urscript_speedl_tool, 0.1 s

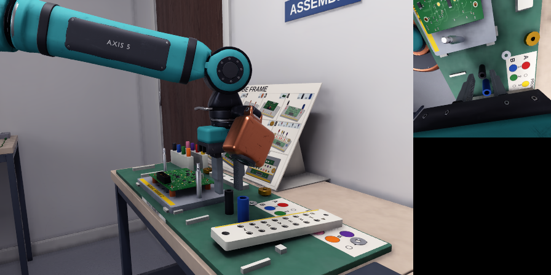R 38 196 614, 0 100 0, 88 0 47, 34. Camera 265, -1 16 99, 100 3 0

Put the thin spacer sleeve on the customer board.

speedl(in_tool([-0.005, -0.001, 0.036, 0.00, 0.00, 0.00]), a=5)
rq_move(175)
